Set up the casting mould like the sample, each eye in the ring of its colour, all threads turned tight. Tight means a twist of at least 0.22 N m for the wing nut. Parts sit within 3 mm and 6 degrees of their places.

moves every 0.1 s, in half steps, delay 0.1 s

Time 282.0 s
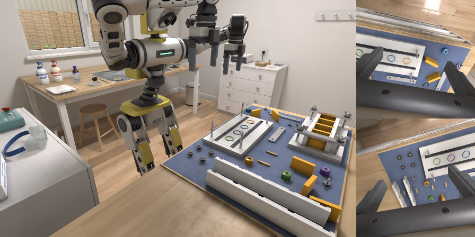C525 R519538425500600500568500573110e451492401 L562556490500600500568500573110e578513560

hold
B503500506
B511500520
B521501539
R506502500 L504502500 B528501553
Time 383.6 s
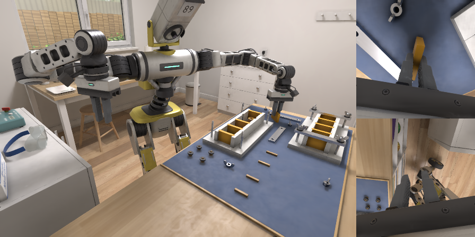C525 R442570383500600500407500536022e379538410 L622609482500600500400500502011e597547550

L490458494500494500500
L470440483500482500500
L451430473500470500500
L437422465500464500500
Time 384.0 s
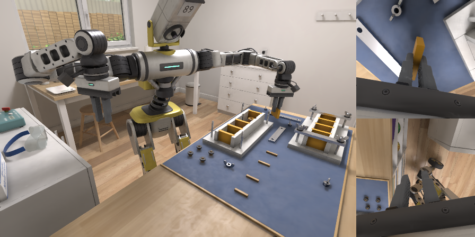C525 R442570383500600500407500536022e379538410 L618599480500600500400500493011e597546549

L433422463500462500500
L433432463502462500500e513474464
L433444463502462502500e513470460
L431468463500462502500e511470462
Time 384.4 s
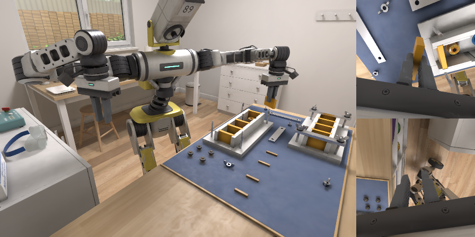C525 R442570383500600500407500536022e379538410 L606585473501600500405501469011e599543544

L431492465500460500500
L433512465500460500500
L435524463500460502500
L437528465498462502500
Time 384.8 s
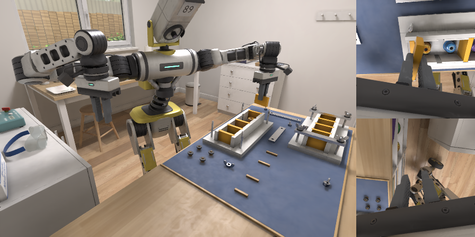C525 R442570383500600500407500536022e379538410 L590583464501600501419501441011e602536533

L441530469498466500500
L460532479500478500500
L480530490500488502500
L494518496
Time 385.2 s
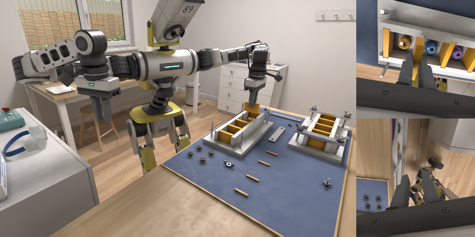C525 R442570383500600500407500536022e379538410 L580588459500600501432501426011e603535526

L498506500500498500500
hold
L500500500
hold
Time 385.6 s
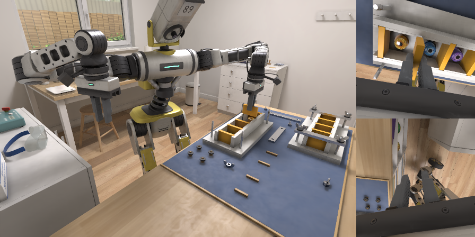C525 R442570383500600500407500536022e379538410 L579591458500600501434500425011e603536526

L500504500e498492498
L500508500
L500514500
L500520502
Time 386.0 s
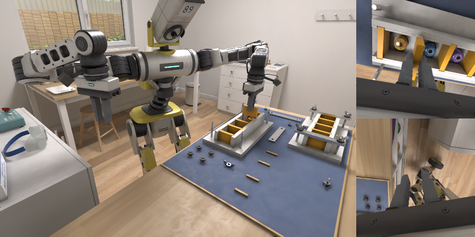C525 R442570383500600500407500536022e379538410 L579592458500600501434500425011e603535526

L500534500
L502544500
L500544500
L500536500
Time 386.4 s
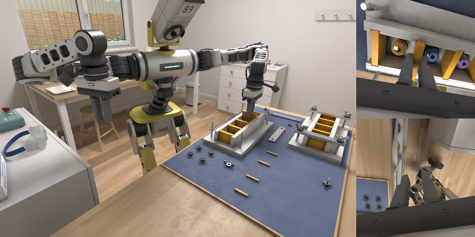C525 R442570383500600500407500536022e379538410 L579601458500600501434500425011e604537525

L500520500
hold
L500500500
hold
L500500500500500500511
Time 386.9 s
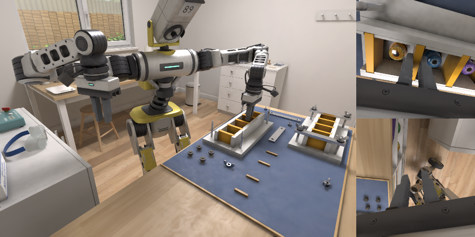C525 R442570383500600500407500536022e379538410 L579603458500600501434500425011e604538525

hold
hold
hold
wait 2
L500480500
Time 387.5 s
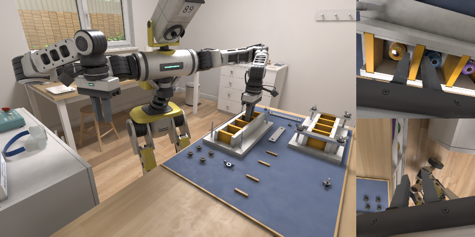C525 R442570383500600500407500536022e379538410 L579603458500600501434500425022e604538525

L504458500
L518442508
L540440519
L565454533
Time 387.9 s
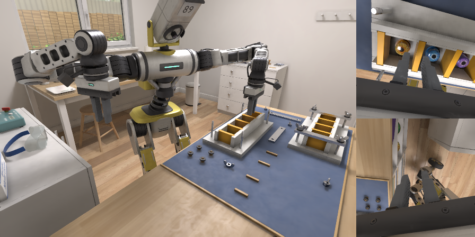C525 R442570383500600500407500536022e379538410 L581594459500600500434500425022e603537527

L585470544500502500518
L593480546
L589486546
L579504540
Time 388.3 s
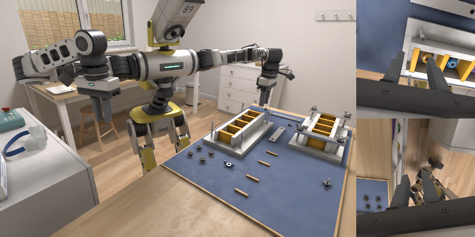C525 R442570383500600500407500536022e379538410 L601588470499600500434500425040e600542541

L571526535
L575544537
L583550542
L587554544
